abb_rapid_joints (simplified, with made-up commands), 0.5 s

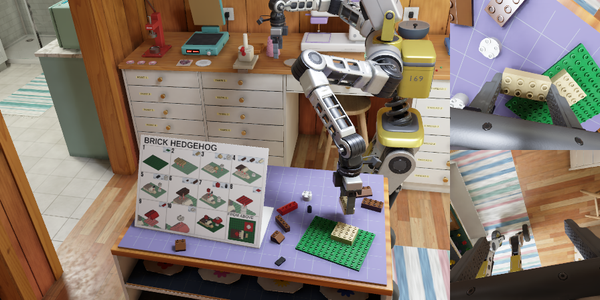R joints 108 50 -97 86 -79 97 -144, 488 -285 229, 0 0 -100, 0 -100 0, 110. L joints 115 26 106 112 77 58 66, 143 566 78, 0 -1 -100, -29 96 -1, 63. Torso joints 442. Base. Camera 159 1707 1019, 25 -80 -55, -97 -25 -8
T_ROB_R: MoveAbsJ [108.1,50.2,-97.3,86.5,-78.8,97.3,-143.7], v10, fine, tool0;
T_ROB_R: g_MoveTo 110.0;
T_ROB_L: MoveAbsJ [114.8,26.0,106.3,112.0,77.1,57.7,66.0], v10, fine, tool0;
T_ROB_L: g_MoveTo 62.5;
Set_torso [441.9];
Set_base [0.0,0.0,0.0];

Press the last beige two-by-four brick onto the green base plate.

T_ROB_R: MoveAbsJ [108.1,50.1,-97.4,86.3,-78.9,97.2,-143.8], v10, fine, tool0;
T_ROB_L: MoveAbsJ [115.6,43.2,102.4,91.3,69.6,60.7,38.9], v300, fine, tool0;
T_ROB_L: g_MoveTo 52.5;
